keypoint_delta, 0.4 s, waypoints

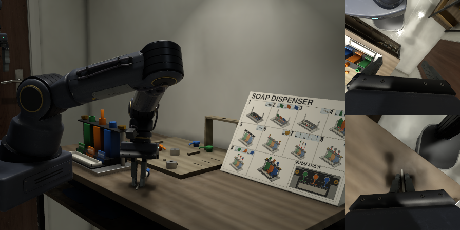R -101 395 1162, -4 97 -24, -99 0 16, 14. L -641 68 1444, 0 100 0, -93 0 37, 110. Base. Camera 1192, 0 16 99, 100 0 0

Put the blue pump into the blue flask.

R501489504506501499494501500 L500500500 B500500500
